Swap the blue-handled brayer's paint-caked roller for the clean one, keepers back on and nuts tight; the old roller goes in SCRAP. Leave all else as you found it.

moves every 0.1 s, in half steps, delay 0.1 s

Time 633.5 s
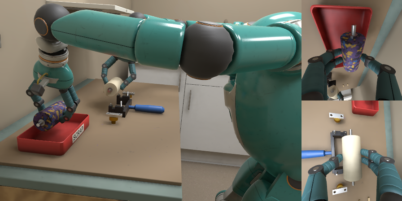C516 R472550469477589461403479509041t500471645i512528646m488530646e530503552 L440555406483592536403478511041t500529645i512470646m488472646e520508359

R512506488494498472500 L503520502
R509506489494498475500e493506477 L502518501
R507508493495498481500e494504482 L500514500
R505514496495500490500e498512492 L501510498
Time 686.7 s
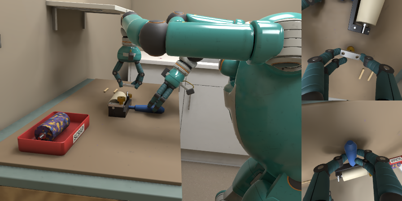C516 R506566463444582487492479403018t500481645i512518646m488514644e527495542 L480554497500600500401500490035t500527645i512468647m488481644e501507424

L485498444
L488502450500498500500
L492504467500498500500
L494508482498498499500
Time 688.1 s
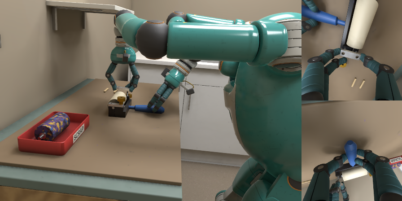C516 R506566463444582487492479403018t500481645i512518646m488514644e527495542 L476554484500600500401500486035t500527645i512468647m488481644e500507414

L498500499
hold
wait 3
L500502500
L502506501
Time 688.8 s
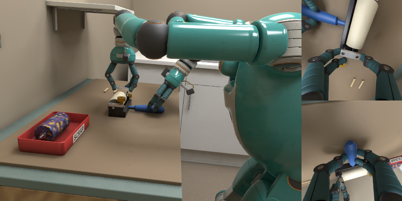C516 R506566463444582487492479403018t500481645i512518646m488514644e527495542 L476555484500600500401500485035t500527645i512468647m488481644e500507414

L502508501500502500500
L500506500
L500504500
hold
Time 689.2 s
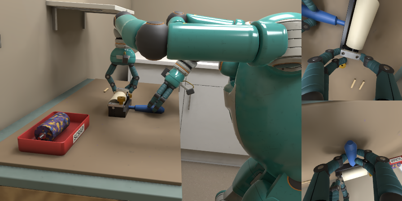C516 R506566463444582487492479403018t500481645i512518646m488514644e527495542 L476556484500600500401500486035t500527645i512468647m488481644e500508414

L500502500
L500504500t500491498i500517496
L500504500
L500504500
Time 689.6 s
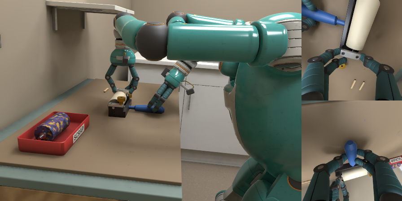C516 R506566463444582487492479403018t500481645i512518646m488514644e527495542 L476557484500600500401500486035t500527645i512468647m488481644e500509414

L500504500
L500506500
L500508500
L500510500
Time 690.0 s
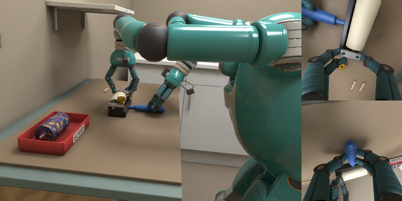C516 R506566463444582487492479403018t500481645i512518646m488514644e527495542 L476558484500600500401500486035t500527645i512468647m488481644e500509414

L500510500
L500508500
L500508500
L500506500
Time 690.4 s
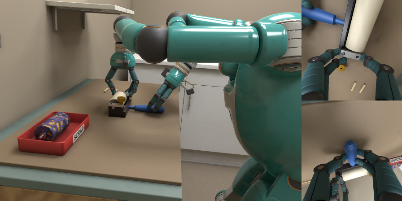C516 R506566463444582487492479403018t500481645i512518646m488514644e527495542 L476560484500600500401500486035t500527645i512468647m488481644e500510414

L500500500t500495499i500508498
Lt500499500i500500501
Lt500501500i500498500m500498500
Lt500503500i500498500m500497500
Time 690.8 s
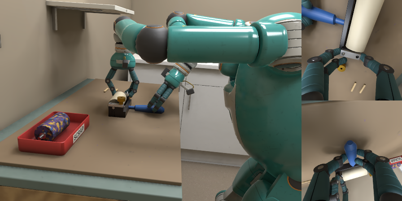C516 R506566463444582487492479403018t500481645i512518646m488514644e527495542 L476560484500600500401500486038t500528646i512466648m488481644e500510414

Lt500504499i500497499m500495500
Lt500508499i500494499m500489501
Lt500506500i500495500m500488502
Li500499500m500490502
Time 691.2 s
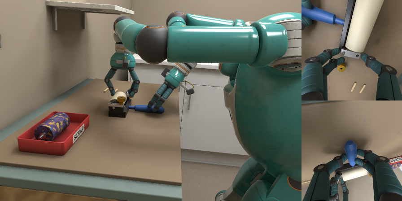C516 R506566463444582487492479403018t500481645i512518646m488514644e527495542 L476560484500600500401500486052t500535645i512462647m488471645e500510414

Li500503500m500494501
Lt500501500
hold
Lm500499500
hold
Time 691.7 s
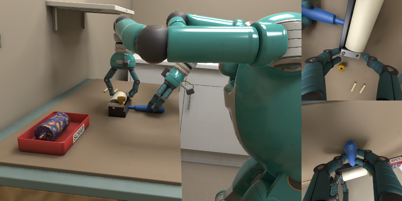C516 R506566463444582487492479403018t500481645i512518646m488514644e527495542 L476560484500600500401500486055t500537645i512464647m488465646e500510414

hold
L500486500
L500472500t500496500i500504500m500504501
L501468506501494503500t500495500i500505500
L504474509501488503500t500495500i500505500m500505500
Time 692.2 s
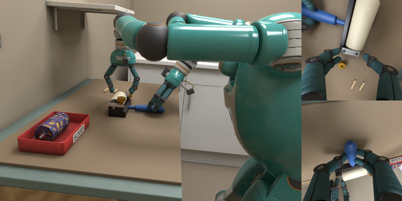C516 R506566463444582487492479403018t500481645i512518646m488514644e527495542 L476555484499600500401499484050t500534645i512467647m488468647e500508414

L505488515500480500500t500495500i500505500m500505500
L506502520499472497500t500495500i500505500m500505500
L510514530499462497500t500498500i500502500m500501500
L513520536500454500500t500494499i500505499m500504499
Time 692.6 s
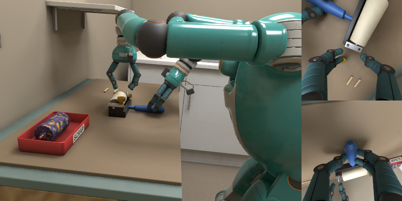C516 R506566463444582487492479403018t500481645i512518646m488514644e527495542 L477555489500600500407500464040t500529645i512472647m488473647e501508419

L514522539500450500500t500498500i500502500m500502500
L512522538500450500500t500494499i500505499m500506499
L511520532501458503500t500501500i500500501m500500501
L509516524501466503500i500499500m500499500
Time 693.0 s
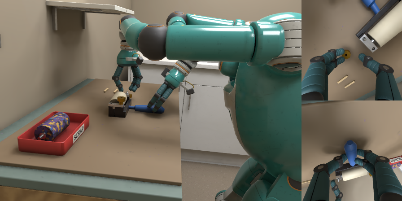C516 R506566463444582487492479403018t500481645i512518646m488514644e527495542 L480559497500600500425500434032t500525645i512475646m488476646e502510426

L507510516500476500500
L503506511500486500500
L500502504500494500500
hold
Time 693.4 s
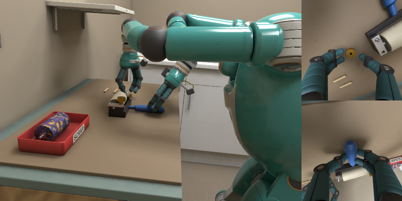C516 R506566463444582487492479403018t500481645i512518646m488514644e527495542 L481561499500600500434500425036t500527645i512474646m488474646e502511428

hold
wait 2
L502510501i500501500m500501500
L503520499t500496499i500503499m500503499
L501520498t500500501i500501500m500501500
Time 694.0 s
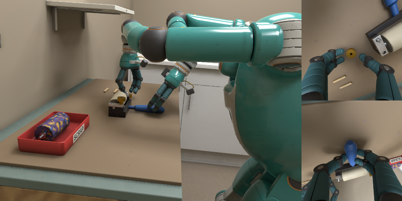C516 R506566463444582487492479403018t500481645i512518646m488514644e527495542 L481563499500600500434500425035t500526645i512474646m488475646e502512428

L500514500t500496499i500503499m500503499
L500508500t500499501i500502501m500501501
Lt500497500i500502500m500501500
Lt500500501i500501501m500500501
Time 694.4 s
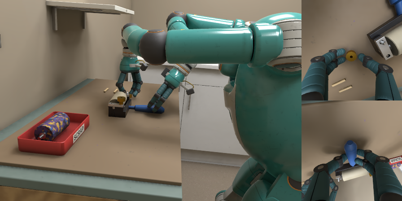C516 R506566463444582487492479403018t500481645i512518646m488514644e527495542 L481565499500600500434500425029t500523645i512477646m488477646e502513428

Lt500497499i500502499m500503499
Lt500497500i500503500m500503500
Lt500496500i500505500m500504500
Lt500496501m500504501
Lt500496500i500504500m500504500
Lt500499500i500501500m500502500
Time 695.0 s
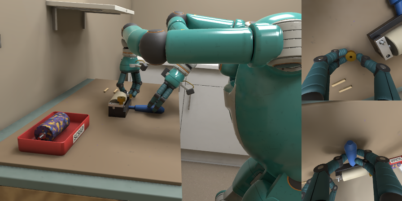C516 R506566463444582487492479403018t500481645i512518646m488514644e527495542 L481565499500600500434500425020t500519646i512482646m488481647e502513428

Lt500496498i500503499m500503499
Lt500492497i500506498m500505498
Rt500510497i500490497m500495499 Lt500490496i500508497m500508497
hold
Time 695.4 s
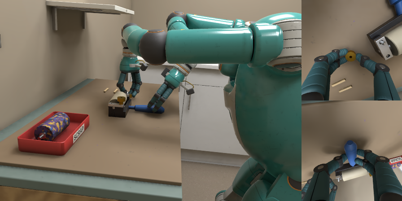C516 R506566463444582487492479403018t500481645i512518646m488514645e527495542 L481565499500600500434500425017t500517645i512483646m488482646e502513428

Lt500491497m500508498
Li500507498
hold
L500498500
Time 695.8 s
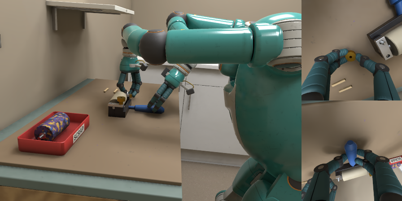C516 R506566463444582487492479403018t500482645i512519647m488514645e527495542 L481565499500600500434500425017t500517645i512483646m488483646e502513428

L500488500500496500500
L499472502500492500500
L499454502500486500500
L498442499500482500500
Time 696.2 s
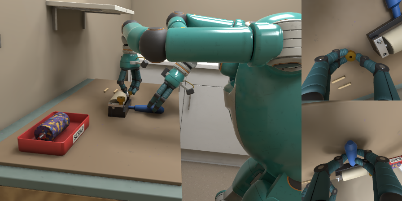C516 R506566463444582487492479403018t500482645i512519647m488514645e527495542 L481559499500600500438500421017t500517645i512483646m488483646e502510428

L500442488500478500500
L500454477500472500500
L500472458500464500500
L501488442500460500500e493484439
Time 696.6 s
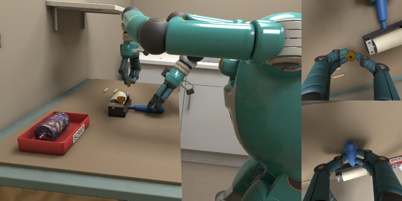C516 R506566463444582487492479403018t500482645i512519647m488514645e527495542 L481549494500600500456500410017t500517645i512483646m488483646e501506423

L501498437500462500500e493484435
L500498446500466500500
L500506465498478499500
L500508481500488500500
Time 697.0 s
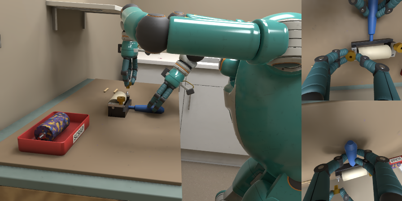C516 R506566463444582487492479403018t500482645i512519647m488514645e527496542 L481549483500600500479500402017t500517645i512483646m488483646e500504412

hold
hold
hold
hold
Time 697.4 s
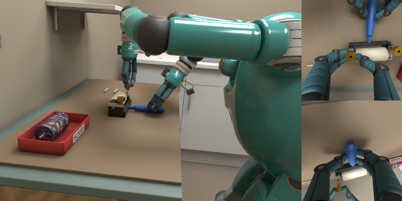C516 R506566463444582487492479403018t500482645i512519647m488514645e527495542 L481550482500600500481500402017t500517645i512483646m488483646e500504411

hold
hold
L500502500
L500506500
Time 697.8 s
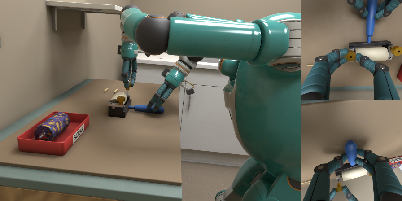C516 R506566463444582487492479403018t500482645i512519647m488514645e527495542 L481550482500600500481500402017t500517645i512483646m488483646e500505411

L500506500
L500506500
L500506500
L500506500
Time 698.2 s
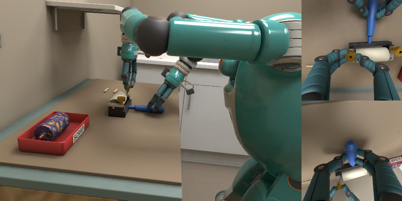C516 R506566463444582487492479403018t500482645i512519647m488514645e527496542 L481552482500600500481500402017t500517645i512483646m488483646e500505411

L500504500
L500504500
L500506500
hold
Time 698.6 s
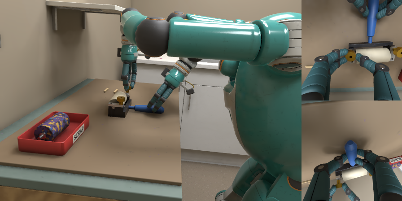C516 R506566463444582487492479403018t500482645i512519647m488514645e527495542 L481553482500600500481500402017t500517645i512483646m488483646e500506410

L500504500
hold
L500502500
L500504500
L500506500
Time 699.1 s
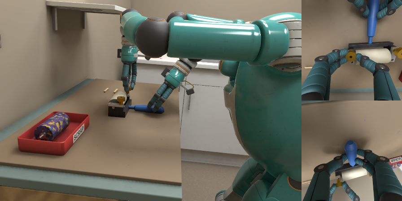C516 R506566463444582487492479403018t500482645i512519647m488514645e527495542 L481554482499600500481500402017t500517645i512484646m488483646e500506410

R500500500 L500500500
hold
hold
hold
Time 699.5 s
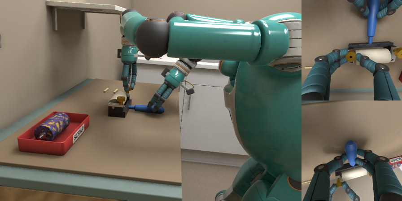C516 R506566463444582487492479403018t500482645i512519647m488514645e527495542 L481553482500600500481500402017t500517645i512484646m488483646e500506410

hold
hold
L497500501500548500500t500488495i500508497m500510496
L497500501499596497500t500487495i500509497m500511496
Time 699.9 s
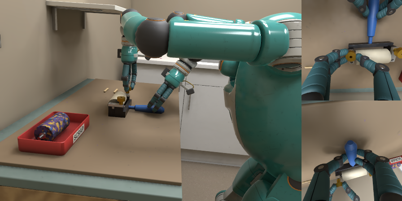C516 R506566463444582487492479403018t500482645i512519647m488514645e527495542 L481553482500600500468500405017t500517645i512484646m488483646e500506410

L499500502499616497500t500486495
L499500502500618500500i500510497m500511496
L499500502500618500500
L499500502501618498500
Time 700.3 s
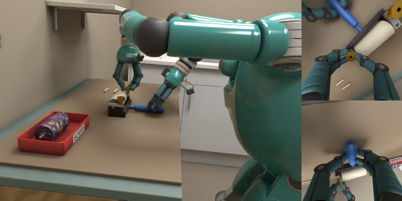C516 R506566463444582487492479403018t500482645i512519647m488514645e527495542 L481553482500600500407500463016t500517645i512484646m488483646e500505411

L501500503501618498500
L502500501500618500500
L502500501500618500500
L502500501501618498500
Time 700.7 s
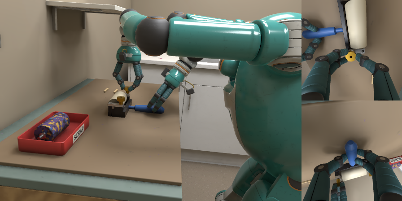C516 R506566463444582487492479403018t500482645i512519647m488514645e527495542 L481553483500600500412500548016t500517645i512484646m488483646e500505411

L502500501501616498500
L500500500500616500500
L501500498500618500500
L503500499500618500500
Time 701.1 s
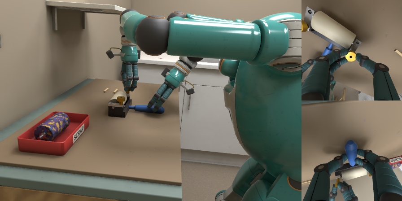C516 R506566463444582487492479403018t500482645i512519647m488514645e527495542 L481553483500600500479500598016t500517645i512484646m488483646e500505411

Ri500489496m500494497 L503500499500618500500
L501500498500618500500
L501500498499618497500
L501500498499618497500
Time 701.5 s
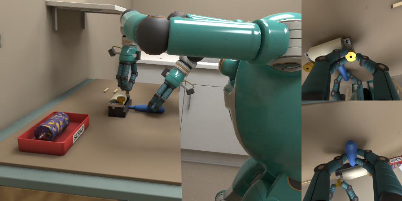C516 R506566463444582487492479403018t500482645i512519647m488514645e527495542 L481554483500600500562500579016t500517645i512484646m488484646e500504411

L501500498500618500500
L501500498500618500500
L501500498501618498500
L499500497501618498500t500487495i500509497m500510496
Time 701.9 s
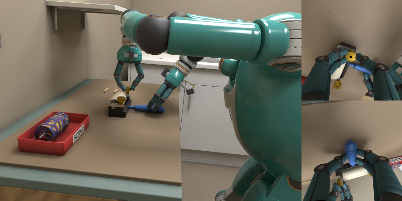C516 R506566463444582487492479403018t500482645i512519647m488514645e527495542 L482554482500600500600500503016t500517645i512484646m488483646e500504411

L499500497500618500500
L499500497500618500500t500490496i500506498m500508497
L498500499501618498500t500497499i500502499m500503499
L498502499501610498500t500501500i500499500m500499500
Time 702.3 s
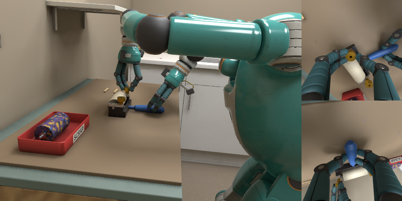C516 R506566463444582487492479403018t500482645i512519647m488514645e527495542 L481554482500600500566500425017t500517645i512484646m488483646e500504410

L500500500500568500500t500502500i500498500m500498500
Lt500503500i500497500m500497500
L502500501500504500500t500504500i500496500m500496500
Lt500504500i500496500m500495500
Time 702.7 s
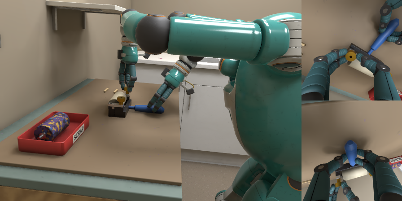C516 R506566463444582487492479403018t500482645i512519647m488514645e527495542 L481554482500600500541500409024t500521645i512480646m488480646e500504410

Lt500503500
L498500499500492500500m500499500
L499500502500450500500t500501500
L501502503500406500500i500499500
